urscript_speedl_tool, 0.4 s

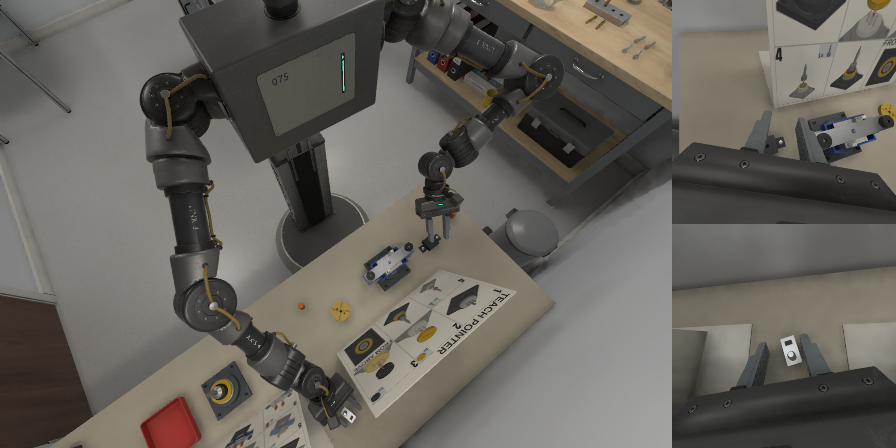R -5 968 -146, 50 73 -46, -68 0 -73, 44. L 264 860 323, 14 71 -69, -98 0 -20, 35. Base. Camera 1837, -4 92 39, 100 4 0

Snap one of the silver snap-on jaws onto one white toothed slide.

speedl(in_tool([-0.003, 0.004, 0.028, 0.05, 0.00, -0.06]), a=5) # right
rq_move(153) # right
speedl(in_tool([0.000, 0.000, 0.000, 0.00, 0.00, 0.00]), a=5) # left
rq_move(174) # left
set_base([0.000, 0.000, 0.000])
